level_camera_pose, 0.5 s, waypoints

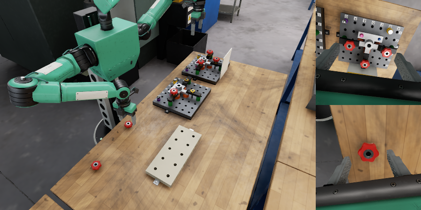R -191 773 731, 0 100 1, 90 0 -44, 72. L 231 538 1306, -1 100 0, 51 0 86, 110. Base. Camera 824, -3 67 74, 100 4 0
R452693433500600501590500456072 L558635576499600500551500586110 B500500500

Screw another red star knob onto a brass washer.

R452699433500600500590500456058
